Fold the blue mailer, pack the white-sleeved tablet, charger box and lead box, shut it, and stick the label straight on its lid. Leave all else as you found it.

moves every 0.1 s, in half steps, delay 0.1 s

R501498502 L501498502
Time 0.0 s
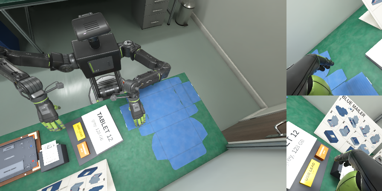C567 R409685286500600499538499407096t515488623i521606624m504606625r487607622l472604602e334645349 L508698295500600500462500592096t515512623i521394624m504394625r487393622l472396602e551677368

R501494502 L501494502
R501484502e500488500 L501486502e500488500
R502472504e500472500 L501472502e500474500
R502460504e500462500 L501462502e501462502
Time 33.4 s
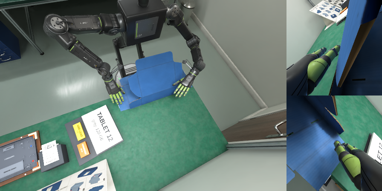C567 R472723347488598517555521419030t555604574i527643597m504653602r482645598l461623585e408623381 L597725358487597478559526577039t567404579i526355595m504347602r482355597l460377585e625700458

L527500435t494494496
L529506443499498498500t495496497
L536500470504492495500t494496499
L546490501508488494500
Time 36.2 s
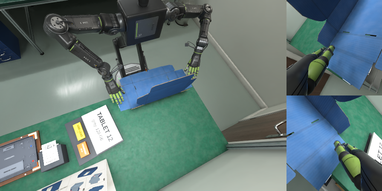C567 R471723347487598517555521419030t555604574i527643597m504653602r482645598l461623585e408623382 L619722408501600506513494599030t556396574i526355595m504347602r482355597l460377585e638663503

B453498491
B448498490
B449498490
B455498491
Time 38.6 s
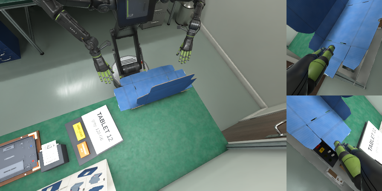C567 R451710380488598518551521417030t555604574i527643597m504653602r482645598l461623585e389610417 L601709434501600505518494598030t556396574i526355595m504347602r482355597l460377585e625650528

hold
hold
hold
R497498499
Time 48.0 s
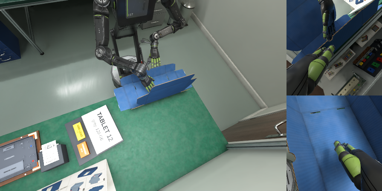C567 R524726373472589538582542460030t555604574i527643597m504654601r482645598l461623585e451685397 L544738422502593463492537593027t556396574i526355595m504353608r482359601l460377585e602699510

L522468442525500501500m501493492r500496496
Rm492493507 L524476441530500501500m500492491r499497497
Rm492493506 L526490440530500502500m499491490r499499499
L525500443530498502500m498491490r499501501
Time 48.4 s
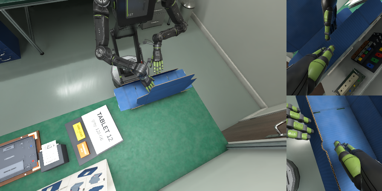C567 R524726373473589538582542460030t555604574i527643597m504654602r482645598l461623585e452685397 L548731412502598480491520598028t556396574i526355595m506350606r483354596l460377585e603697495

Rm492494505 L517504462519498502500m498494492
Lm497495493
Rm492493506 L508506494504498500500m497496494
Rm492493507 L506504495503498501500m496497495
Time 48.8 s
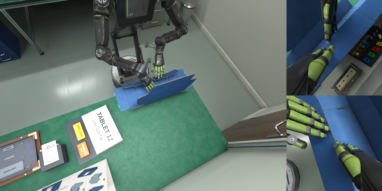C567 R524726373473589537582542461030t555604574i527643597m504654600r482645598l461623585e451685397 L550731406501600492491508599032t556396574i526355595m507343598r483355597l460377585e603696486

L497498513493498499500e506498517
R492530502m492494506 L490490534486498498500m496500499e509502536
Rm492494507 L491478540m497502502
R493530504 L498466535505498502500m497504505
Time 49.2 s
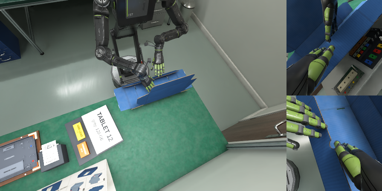C567 R524726373473589538582542461030t555604574i527643597m505654600r482645598l461623585e451685398 L549729410502599486491514599033t556396574i526355595m505340593r482355597l460377585e604696490

L498462528513500503500m498504505
Rm492491509 L498464523514500502500m500504505r500500501
Rm492491509 L500478513m502503504r500500501
L502492504504500500500r500500501
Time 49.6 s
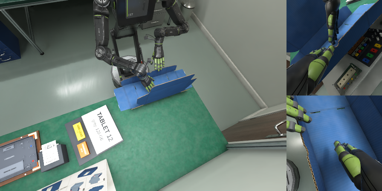C567 R524726373473589537582542460030t555604574i527643597m505655601r482645598l461623585e451685398 L547721417501600491491509599031t556396574i526355595m502345599r483355597l460377585e605694489

Rm492491509
Lr500500499
Lr500498498
R494512501 L502496490500496500500
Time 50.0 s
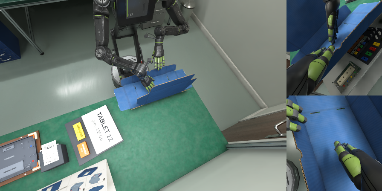C567 R524726373473589537582542460030t555604574i527643597m505654601r482645598l461623585e451685398 L547720418501600493491507599030t556396574i526355595m504347602r483355598l460377585e605694489

R494476496513500520500 L499488480503490501500r500499498
R483442493507498519500m492490510 L495480473503484501500r500498498
R466424495496494511500m495494506 L492476475503484501500
R447422502486488503500m505505495 L488476481502484499500r500499498
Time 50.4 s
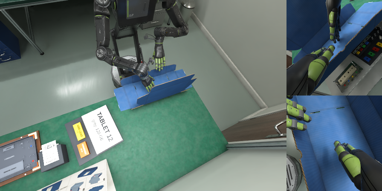C567 R523720372467586539579548462026t555604574i527643597m497646609r482645598l461623585e453682395 L548718414501600494483506598030t556396574i526355595m504347602r483356599l460377585e602695484

R431428506480486501500m508507493 L489476483502486499500r499498498
R426438509479486499500 L493476477504488500500
R425452511480488497500m503504496 L495476473505490502500
R421470518485492492500m501502498 L498476470505494502500
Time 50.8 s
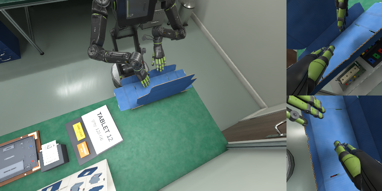C567 R509705372464590523583542463029t555604574i527643597m503651604r482645598l461623585e440678393 L546713410501600497473503596030t556396574i526355595m504347602r482355598l460377585e596696474

R419494530490498489500 L498474465507496501500
R416510538492504488500 L499474462510498502500
R414516542494506488500 L500474460511502504500
R414516542495506487500 L502474459511506504500e492472457
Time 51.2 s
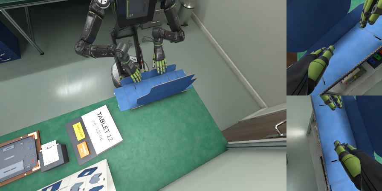C567 R491703377471595513586532461030t555604574i527643597m504653602r482645598l461623585e418678400 L545707402499600503469497595030t556396574i526355595m504347602r482355597l460377585e592694465

R414518542495506487500 L502472459511506504500e493470459
R417518540495506487500 L503474462511506504500e490472463
R425516538495504487500 L502478465511504504500
R432514534495504489500 L502480470508504503500
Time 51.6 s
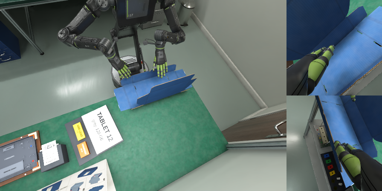C567 R472707385482598509587520456030t555604574i527643597m504653602r482645598l461623585e391670418 L545702393497599513474487596030t556396574i526355595m504347602r482355597l460377585e590688456

R460506523 L503486483
R489500510 L503494496
L503498501500500500500
R500498500500500500500 L503498501
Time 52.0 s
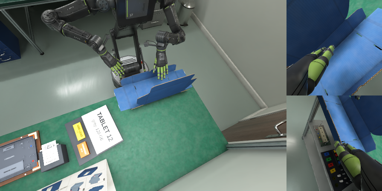C567 R463709390487599507588515454030t555604574i527643597m504653602r482645598l461623585e379653427 L545699388496599517475483595030t556396574i526355595m504347602r482355597l460377585e588685452

hold
hold
R502500504
hold
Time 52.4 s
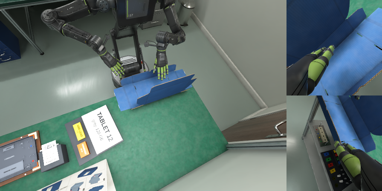C567 R463709390487599507588515454030t555604574i527643597m504653602r482645598l461623585e379652427 L546699388496599517475483595030t556396574i526355595m504347602r482355597l460377585e588684451

hold
L501498506
hold
hold
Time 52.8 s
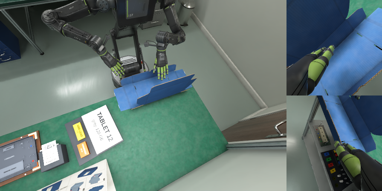C567 R463710390487599507588515454030t555604574i527643597m504653602r482645598l461623585e379653427 L546699389496599517475483595030t556396574i526355595m504347602r482355597l460377585e588685452

L502498504
hold
Lt504503500i499506506m500506507r501501501l501502503
Lt503507503i498510511m500515514r503509510l504505507
Lt510510504i497507508m500515513r504514513l505504505
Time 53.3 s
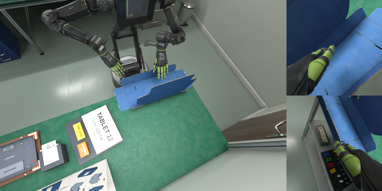C567 R463710390487599507588515454030t555604574i527643597m504653602r482645598l461623585e379653427 L546699389496599517475483595028t557397575i526358599m504350605r483356599l460378586e589685452

Lt532526504i497505506m500516512r503514513l505506506
Lt535528502i498508507m500517510r502515511l503506506
Lt531531500i499509508m500517509r501514508
Lt521537501i499508507m500512505r501509505l501505505
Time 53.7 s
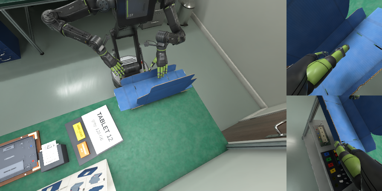C567 R463710390487599507588515454030t555604574i527643597m504653602r482645598l461623585e379653427 L546699389496599517475483595038t589423579i523368609m504372622r486375616l466385594e589685452

Lt512537505i499510507m500509502r501507503l501508506
Lt505538508i499511507m500506501r501507502l501508506
Lt497538511i499510506m500506501r500506502l501507505
Lt492536511i499511506m500507500r500506501
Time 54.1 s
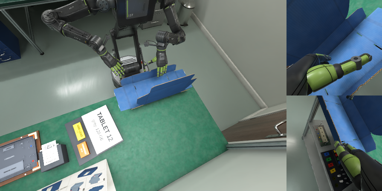C567 R463710390487599507588515454030t555604574i527643597m504653602r482645598l461623585e379653427 L546699389496599517475483595070t604467586i522380618m504384625r487386620l467394601e589685452

Lt489535507i500512506r500506501
Lt486536502i500509504m500506500
L501502502t486531500m500504500
L501528502t488520500
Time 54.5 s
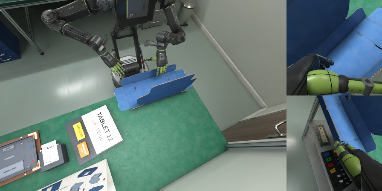C567 R463710390487599507588515454030t555604574i527643597m504653602r482645598l461623585e379653427 L546699389496599517475483595096t590512595i521394624m504392626r488393621l468397603e589685452

L502558504t488511503
L502574504t483508507
L501576502t477505511l501501500
L501574502t477504511
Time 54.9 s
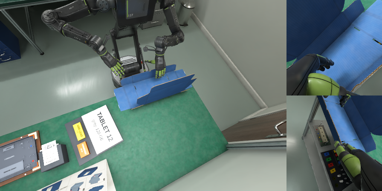C567 R463710390487599507588515454030t555604574i527643597m504653602r482645598l461623585e379653427 L546713389496598517476483595096t572528601i521394624m504394625r488393622l468397603e589689456

L501570502t478502508l500501501
L502560504t477502506l500503502
L502548504t481503503l500502501
L501536502t482500503l500498499
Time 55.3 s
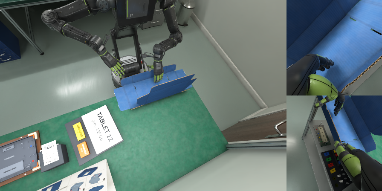C567 R463710390487599507588515454030t555604574i527643597m504653602r482645598l461623585e379653427 L546727389496598517476483595096t543531612i521394624m504394625r488393622l468399604e588695462

L501526502t481499502l500498499
L500516504t482499501
Lm500495500l500499499
Lt492500500m500494501l500499499
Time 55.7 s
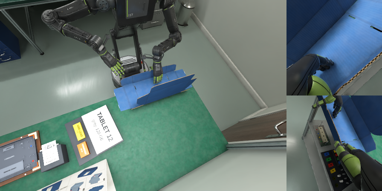C567 R463709390487599507588515454030t555604574i527643597m504653602r482645598l461623585e379653427 L545731389497599514475485596096t520530615i521394624m504395625r488393622l468398604e587697464

R502498499 Lt494499500
Lt501500500m501494501l500502501
Lt501500500m502493500
L504516503t500500499m502491499l500502502
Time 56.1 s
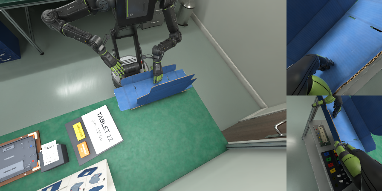C567 R463709390487599507588515454030t555604574i527643597m504653602r482645598l461623585e379653427 L545730389497599514475486596096t515530615i521394624m504395626r488393622l468398603e587697464

Lm502490499
Lt500500499m502488498l500499500
Lt498500500m502487498l500498499
Lt495499500m502486497
hold
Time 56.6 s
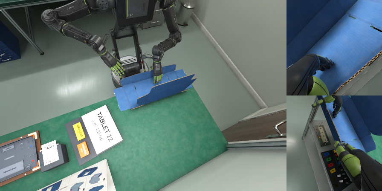C567 R463709390487599507588515454030t555604574i527643597m504653602r482645598l461623585e379653427 L545731389497599513475486596096t515529614i521394624m504395625r488393622l468398604e587697464

Lm501485497
Lt502501500m500489498
Lt505497503m499493499
Lt505498503m498496501
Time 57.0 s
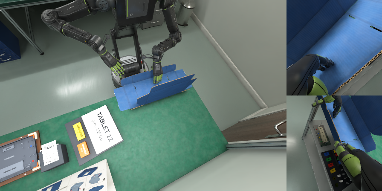C567 R463709390487599507588515454030t555604574i527643597m504653602r482645598l461623585e379653427 L545731389497599514475486596096t511529614i521394624m505390624r488393622l468397603e587697464

Lt508498502m498500502
L504514503t509501500m498503503
Lt498501499m499505503
Lt484497499m499506502
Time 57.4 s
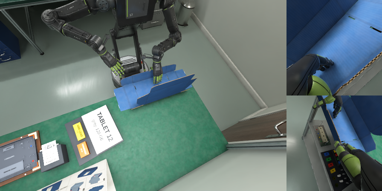C567 R463709390487599507588515454030t555604574i527643597m504653602r482645598l461623585e379653427 L545731388497599513476487596096t520526617i521394624m503392625r488393622l468397603e587697464

hold
hold
R503498501 Lm501501499l504498499
Lm502501499
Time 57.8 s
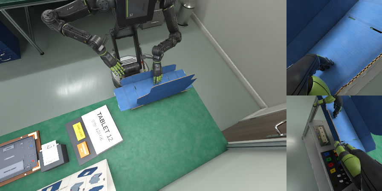C567 R463709390487599507588515454030t555604574i527643597m504653602r482645598l461623585e379653427 L545731388497599513476487596096t505523617i521394624m503393626r488393622l468397603e587697464

Lm503502499
Lm502504501
Lt506502501m501506502
Lt510492505m500508504
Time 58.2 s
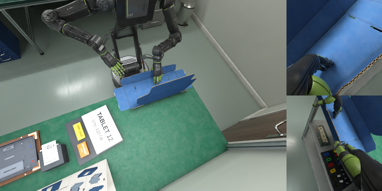C567 R463709390487599507588515454030t555604574i527643597m504653602r482645598l461623585e379653427 L546731388497599514476486596096t504523616i521394624m505392623r488393622l472396603e587697464

Lt509491505m499507505
Lm499507505
Lt504496502m498508504
Lt506496502m498508503
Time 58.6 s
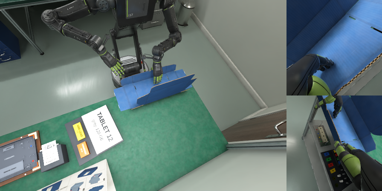C567 R463709390487599507588515454030t555604574i527643597m504653602r482645598l461623585e379653427 L545730388497599513475487596096t513516621i521394624m504393626r488393622l472396603e587697464

Lt507496502m498508501
Lt507495502m499507499
hold
Lm501501499
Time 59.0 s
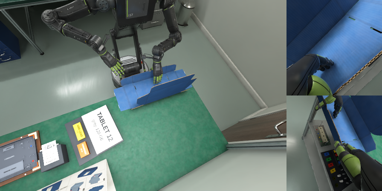C567 R463709390487599507588515454030t555604574i527643597m504653602r482645598l461623585e379653427 L545730388497599513476487596096t519514623i521394624m503393626r488393622l472396603e587697464

hold
Lm502502501
Lm501504502
Lt500492501m501505503
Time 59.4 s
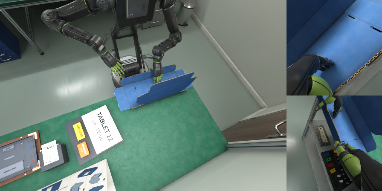C567 R463709390487599507588515454030t555604574i527643597m504653602r482645598l461623585e379653427 L546731388497599514476486596096t521512623i521394624m505392624r488393622l472396603e587697464

Lt501483501m500507504
Lm499508504
Lm499509504
Lt501494500m499508503
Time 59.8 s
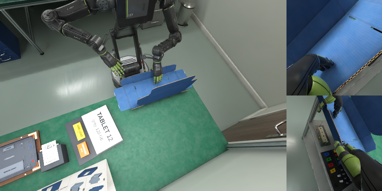C567 R463709390487599507588515454030t555604574i527643597m504653602r482645598l461623585e379653427 L545730388497599513476487596088t522497624i521394624m504394626r488393622l472396603e587697464

Lt502493499m499508501
Lt502492498m500506499
hold
hold
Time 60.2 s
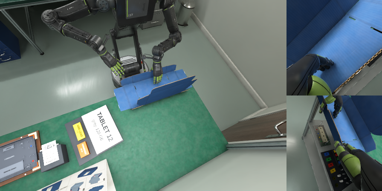C567 R463709390487599507588515454030t555604574i527643597m504653602r482645598l461623585e379653427 L545731388497599513476487596080t524489623i521394624m504394625r488393622l472396603e587697464

hold
Lt499495502m500500501
Lt500484502m500499502
Lm500500503
Lm501502503
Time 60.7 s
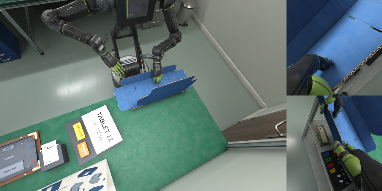C567 R463709390487599507588515454030t555604574i527643597m504653602r482645598l461623585e379653427 L545731388497599513476486596072t523480624i521394624m504392625r488393622l472396603e587697464

Lm501503503
Lm501504502
Lm500505501
hold
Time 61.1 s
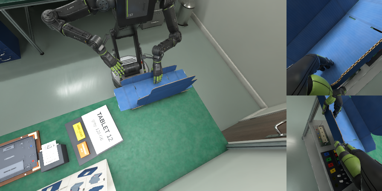C567 R463709390487599507588515454030t555604574i527643597m504653602r482645598l461623585e379653427 L545730388497599513475487596064t524472624i521394624m504393626r488393622l472396603e587697464

hold
hold
hold
L504520512
L503524514
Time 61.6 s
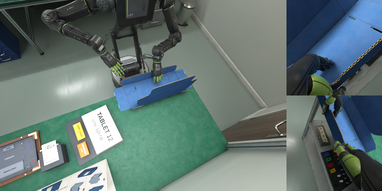C567 R463709390487599507588515454030t555604574i527643597m504653602r482645598l461623585e379653427 L545731388497599513476487596064t524472624i521394624m504393625r488393622l472396603e587697464

L504526516
L505528518t500496500m499502500
L505528515t500493500m499505501
L505528513t500491500m498509502
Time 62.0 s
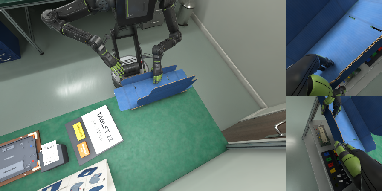C567 R463709390487599507588515454030t555604574i527643597m504653602r482645598l461623585e379653427 L545731389497599511476489596063t524470624i521394624m505389623r488393622l472396603e588697466

Lt500492500m497511504
L505526511m496510505
Lt500495500m496508505
Lt500494499m496508505
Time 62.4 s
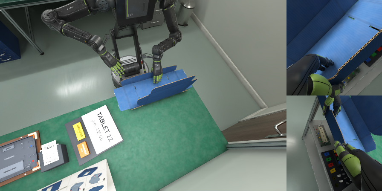C567 R463709390487599507588515454030t555604574i527643597m504653602r482645598l461623585e379653427 L545731389497599510476489597055t524462624i521394624m504390624r488393622l472396603e588698466

R504504498501500502500 Lt500492499m496509505
R511530499506504512500 L507532510
R521554496512506523500
R524544477512502523500
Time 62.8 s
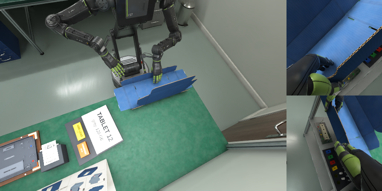C567 R463714391481598510586521453030t555604574i527643597m504653602r482645598l461623585e381659426 L545731390498600509477491597052t524458625i521394624m503389626r488393622l472396603e588698467

R523520452509496518500 Lm502506500
R519502436505486509500 Lm503506500
R518494430500476500500 Lm504507500
R521494431497470495500r500501499 Lm502513502
